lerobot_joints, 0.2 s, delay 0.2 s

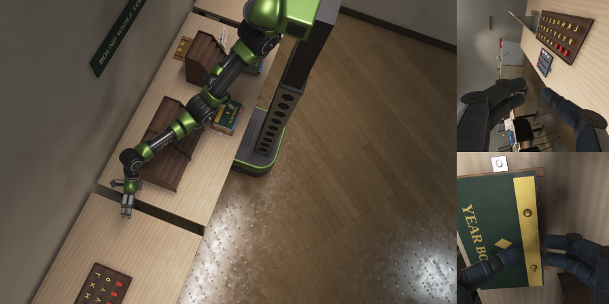R joints -68 16 66 37 -96 69, 190 220 76, 0 0 -100, 100 -3 0, 26, tips 0 -22 129, 12 21 131, -12 21 131. L joints 59 38 55 -18 -71 47, 358 924 300, -19 91 -37, 13 -35 -93, 18, tips 0 18 146, 12 -17 147, -12 -17 147. Torso joints 836. Base. Camera -12 1059 1723, 5 -35 -94, -94 -33 7
{"right_j1.pos": -67.8, "right_j2.pos": 15.7, "right_j3.pos": 66.1, "right_j4.pos": 37.1, "right_j5.pos": -96.4, "right_j6.pos": 68.9, "right_grip.pos": 21, "right_thumb_x.pos": 0.0, "right_thumb_y.pos": -22.4, "right_thumb_z.pos": 129.5, "right_index_x.pos": 11.5, "right_index_y.pos": 21.0, "right_index_z.pos": 131.3, "right_middle_x.pos": -11.5, "right_middle_y.pos": 20.7, "right_middle_z.pos": 131.1, "left_j1.pos": 59.3, "left_j2.pos": 38.4, "left_j3.pos": 55.2, "left_j4.pos": -18.0, "left_j5.pos": -71.4, "left_j6.pos": 46.9, "left_grip.pos": 14, "left_thumb_x.pos": 0.0, "left_thumb_y.pos": 17.8, "left_thumb_z.pos": 145.8, "left_index_x.pos": 11.5, "left_index_y.pos": -17.0, "left_index_z.pos": 146.9, "left_middle_x.pos": -11.5, "left_middle_y.pos": -17.2, "left_middle_z.pos": 146.7, "t1.pos": 835.7, "forward.pos": 0.0, "left.pos": 0.0, "turn_left.pos": 0.0}

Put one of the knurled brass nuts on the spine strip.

{"right_j1.pos": -67.8, "right_j2.pos": 15.0, "right_j3.pos": 70.3, "right_j4.pos": 37.5, "right_j5.pos": -99.2, "right_j6.pos": 71.0, "right_grip.pos": 27, "right_thumb_x.pos": 0.0, "right_thumb_y.pos": -26.2, "right_thumb_z.pos": 129.4, "right_index_x.pos": 11.5, "right_index_y.pos": 25.2, "right_index_z.pos": 130.3, "right_middle_x.pos": -11.5, "right_middle_y.pos": 25.1, "right_middle_z.pos": 131.0, "left_j1.pos": 59.3, "left_j2.pos": 38.5, "left_j3.pos": 55.1, "left_j4.pos": -18.0, "left_j5.pos": -71.4, "left_j6.pos": 46.9, "left_grip.pos": 14, "left_thumb_x.pos": 0.0, "left_thumb_y.pos": 17.9, "left_thumb_z.pos": 146.0, "left_index_x.pos": 11.5, "left_index_y.pos": -17.4, "left_index_z.pos": 146.5, "left_middle_x.pos": -11.5, "left_middle_y.pos": -17.1, "left_middle_z.pos": 146.7, "t1.pos": 835.7, "forward.pos": -0.1, "left.pos": 0.0, "turn_left.pos": 0.0}
